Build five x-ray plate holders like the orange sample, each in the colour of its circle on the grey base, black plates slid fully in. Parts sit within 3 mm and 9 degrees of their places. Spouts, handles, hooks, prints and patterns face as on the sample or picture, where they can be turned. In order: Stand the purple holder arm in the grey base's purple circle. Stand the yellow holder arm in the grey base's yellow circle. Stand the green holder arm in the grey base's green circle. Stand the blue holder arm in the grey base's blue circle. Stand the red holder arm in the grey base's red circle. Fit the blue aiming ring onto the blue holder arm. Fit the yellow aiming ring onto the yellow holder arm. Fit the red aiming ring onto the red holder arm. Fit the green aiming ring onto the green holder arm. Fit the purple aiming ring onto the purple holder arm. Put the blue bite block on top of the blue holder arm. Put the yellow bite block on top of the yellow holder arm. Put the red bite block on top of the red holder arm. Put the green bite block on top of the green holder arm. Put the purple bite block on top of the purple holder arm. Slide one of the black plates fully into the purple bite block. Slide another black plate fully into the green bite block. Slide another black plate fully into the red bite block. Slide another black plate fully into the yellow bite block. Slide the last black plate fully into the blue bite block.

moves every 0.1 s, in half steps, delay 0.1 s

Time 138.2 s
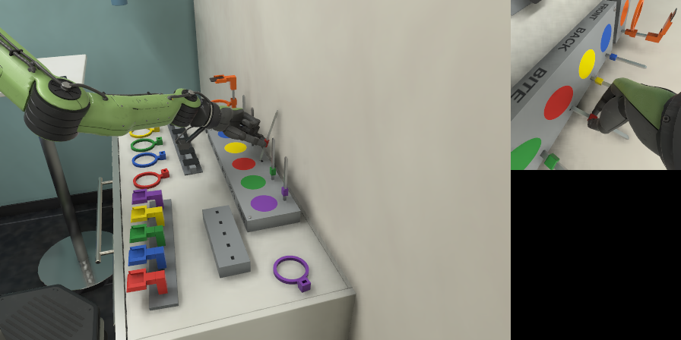C533 R505627479588541478515521597002t516534625i516559626m507544567r490542559e415576415

Rt501509497i501491497m500500499r500500499
Rt502510497i502490497m500500498r500501498
Rt502511497i502489497m500500497r500501498
Rt502512496i502488496m500500497r500501498
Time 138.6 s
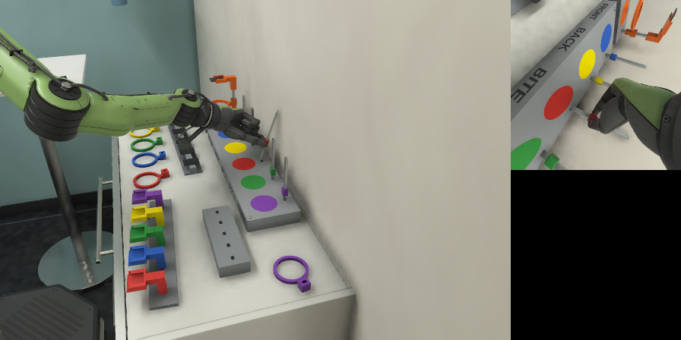C533 R505627479588541478515521597002t516535625i516559626m507545566r490542558e415576415

R499500498r500501498
R499498498t502511497
R499494498
R498492497t501508498i501491498
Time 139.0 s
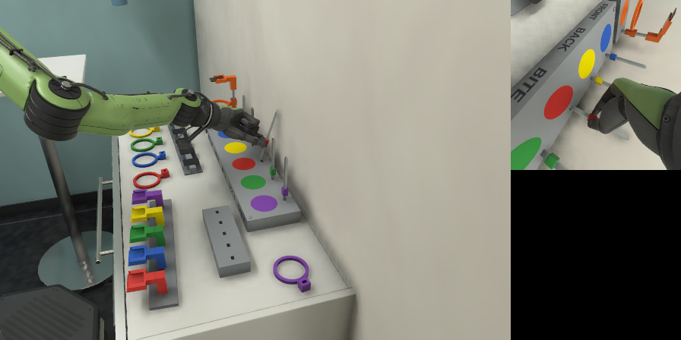C533 R505627479588541477515521597002t517535625i516559626m507545564r490543556e416575414

R496492498t500506498i501494498m500500501r500499501
R496494498500500500500t500507498i501494498m500500502r500499502
Rm500500503r500499503
hold
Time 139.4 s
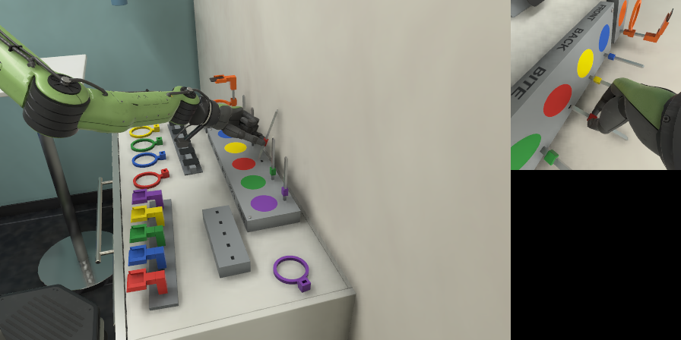C533 R505626479588542477515521597002t516534625i516559626m507544565r490542558e416573413

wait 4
R500500500
hold
R504502499
R506504498499502498500
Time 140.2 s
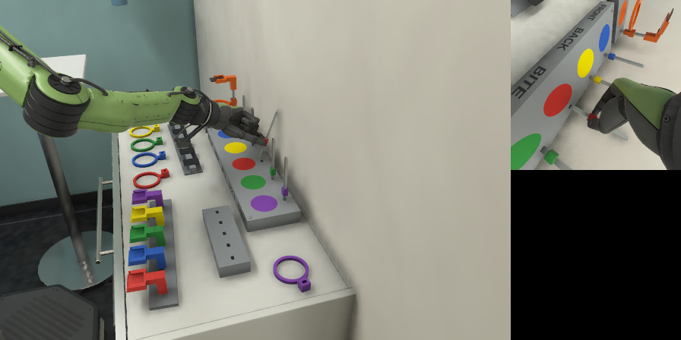C533 R505626479588542477515521597002t516535625i516559626m507544567r490542559e416573413

R506504498500502500500m500499501r500500501
R506504501502502499500
R504504502
R501506502
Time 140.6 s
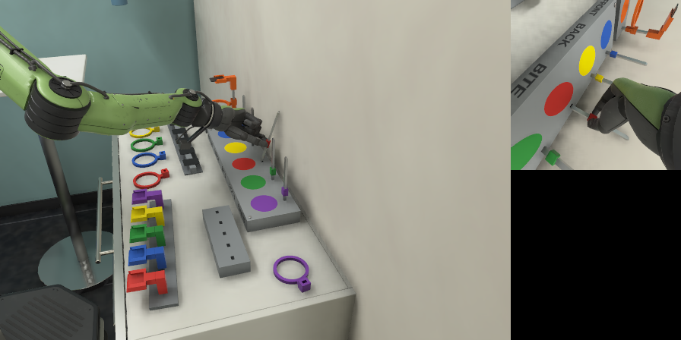C533 R506627478588541476516520597002t516535625i516559626m507544567r490542560e416575415

R500504500
hold
R500504500i501492498
Ri501493498
Rt501508498i501492498r500500499
Rt501509497i501491497m500501499
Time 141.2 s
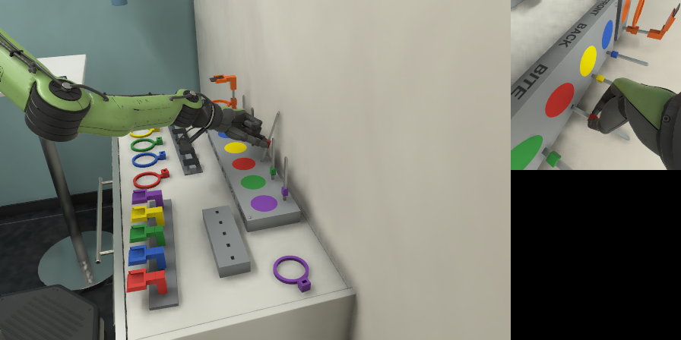C533 R506627479588541476516521596002t516535625i516559626m507544567r490542559e415576415

Rt502510497i502490497m500501498r500500498
Rt502511497i502489497m500500497r500501497
Rt502512496i502488496m500500497
R500500500501502502500r500501498
R500498500m500501498
R499494498
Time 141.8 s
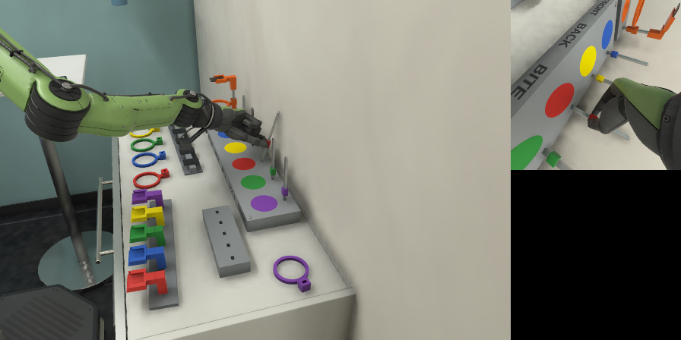C533 R506627479588541476517520596002t516535624i516559626m507544564r490543557e416576415

R496492498t501509498i501492498
R496492498t500506499i501494499m499500502r500499501
Rm499499503r500499502
R497498500i501493498m500499503r500499503
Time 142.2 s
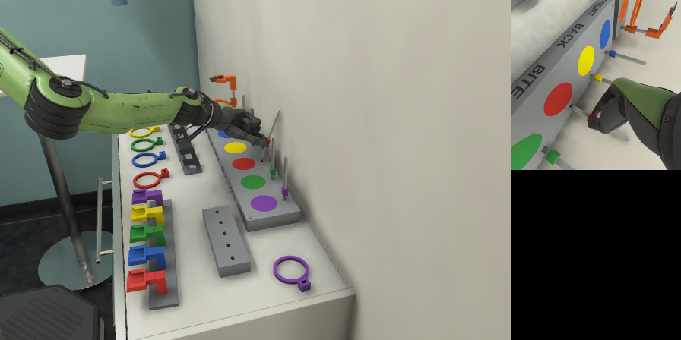C533 R506626478588542476517520596002t516535625i515559626m507545563r490543556e416574414

R498498501m500499503
hold
hold
R501500502500504500500
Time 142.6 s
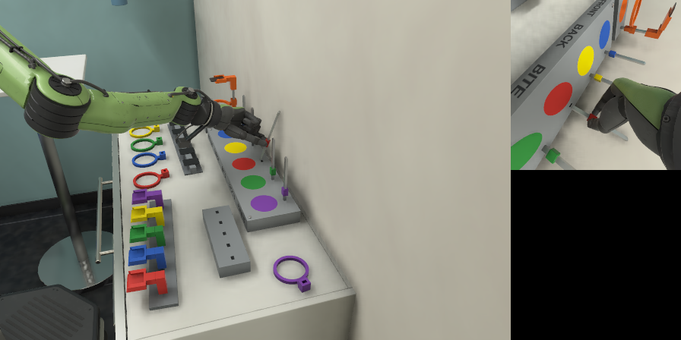C533 R506626478588542476517520596002t516534625i516559626m506544567r490542559e416574414

R503500500500506500500
R506502501500512500500
R508502501501516502500
R509502503501520502500
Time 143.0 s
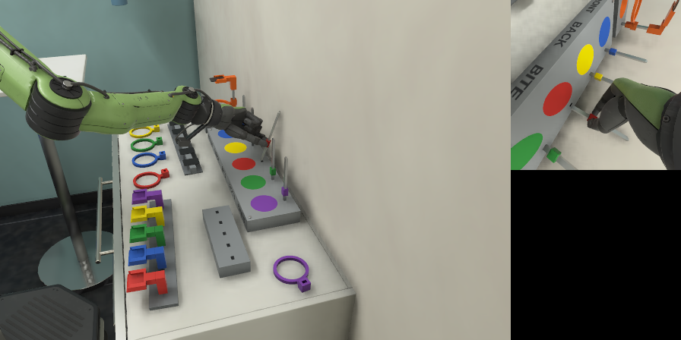C533 R507626478586542470523520595002t516534625i516559626m506544567r490542559e416578417

R511502502500520503500
R509504503501520504500
R507506503501518504500
R506506501500514503500t501508498r500500501
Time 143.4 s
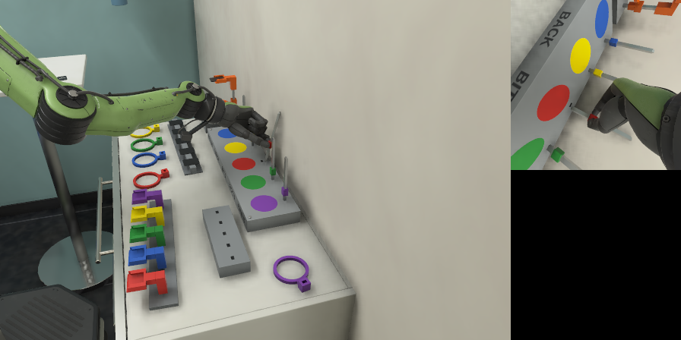C533 R508627478580544459535520591002t516534625i516559626m506544567r490542559e415582422

R504506499500508503500t501509497
R503506500498504501500t502510497i501492497m500501499r500500499
R502506499t502511497i501491497m500501498
Rt503512497i502490497m500500497r500501497
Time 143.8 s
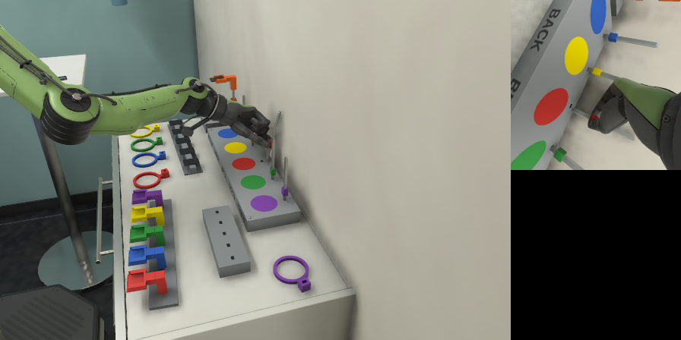C533 R509627478576546454541522589002t515534625i516559626m506544567r490542560e415584426

Rt503513496i502489496m500500497
Rr500501498
hold
hold
R500504500
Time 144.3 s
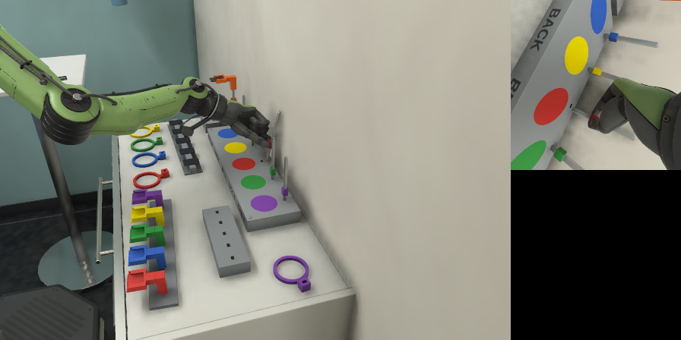C533 R509627478576546454541522589002t515535625i516559626m506545564r490543556e415584426

R502500499
R500498497502502499500
R499494498
R497494500t502509498i501492498
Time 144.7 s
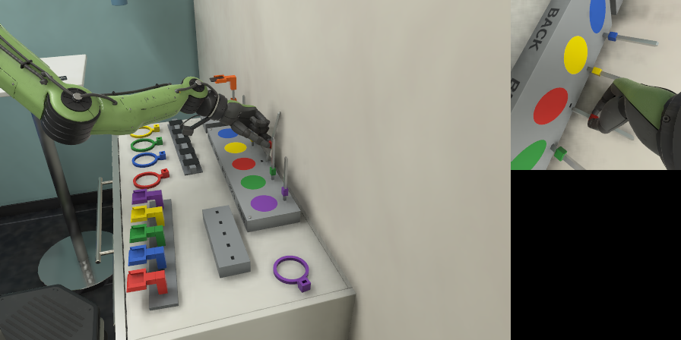C533 R509627478575546453542521588002t516535625i516559626m506545564r490543556e415584426

R496494498499500498500t501506499i500494499m500500501r500499501
Rt501506498m500500502r500499502
Ri501493498m500500503r500499503
R498500501
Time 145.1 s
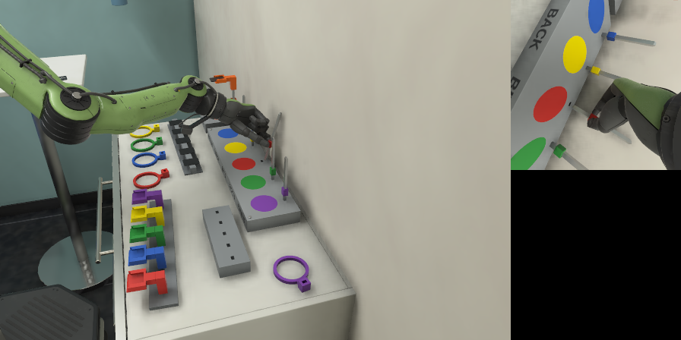C533 R508626477576546453542521588002t517535625i515560627m506544565r490542558e415583425

hold
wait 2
R498502501
hold
R500504503499498498500
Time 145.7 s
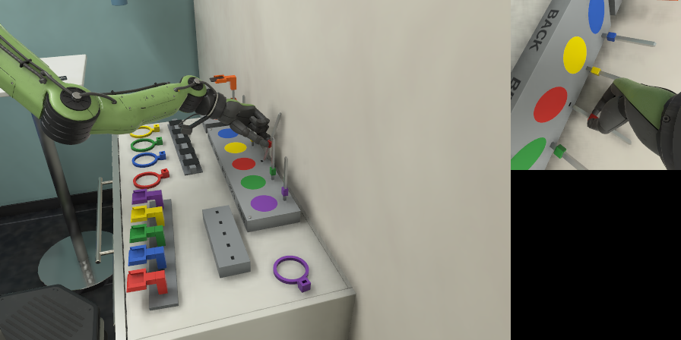C533 R508627478575546453542522588002t517535625i516559626m506545567r490542559e415583425

R501504504497496500500
R501506504
R502506503499498498500
R502508503499496498500
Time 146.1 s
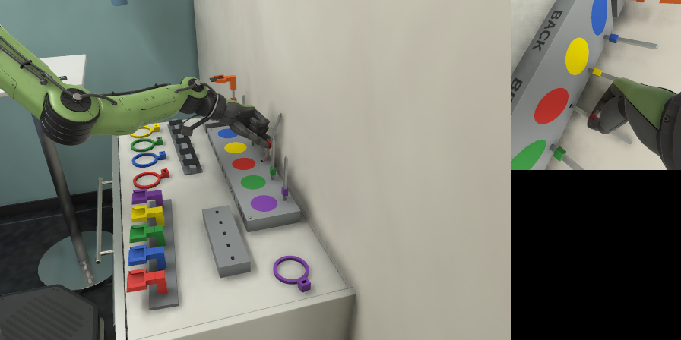C533 R508627478576545454540523589003t517534625i516559626m506545567r490542559e415584426

R501510502t500509498m500499501
R501510502498498501500t501511497i501493498
Rt501512497i501492498m500500499r500500499
Rt502512497i501492497m500501498r500501498
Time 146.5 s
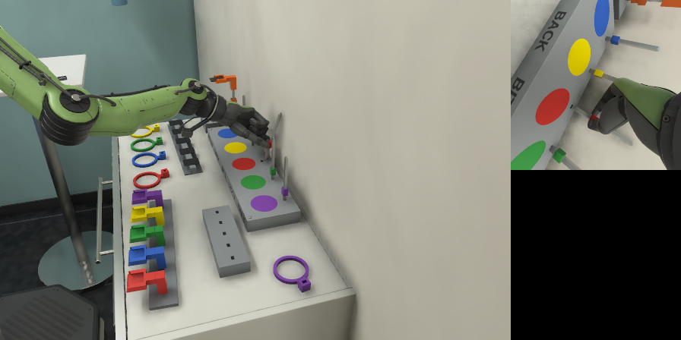C533 R508628479577545455538523589003t515533625i516558626m506544567r490542559e415584426

Rt503513496i502491497m500500497
Rt503514496m500500497r500501498
Rm500501498
Ri501491497
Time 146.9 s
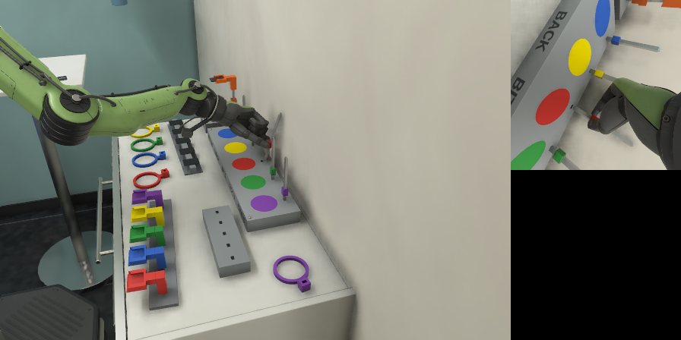C533 R508628479578545455538523589003t515533625i516558626m507544564r490543557e415585426

R501508502
hold
R501504502500500500500
hold
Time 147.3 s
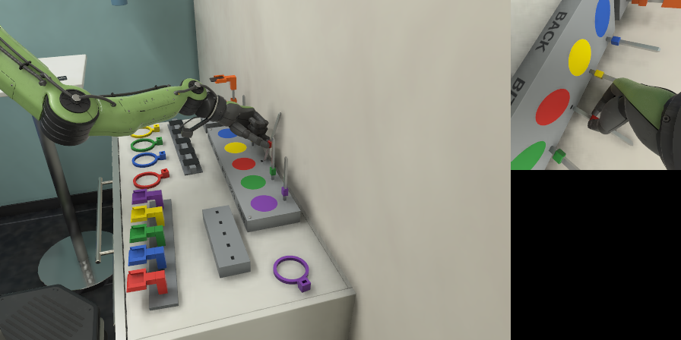C533 R508628479578545455538523589003t515533625i516558626m507545563r490543556e415585426

R500500500
R500496500
R500496500
R497496500t503510497i501493498
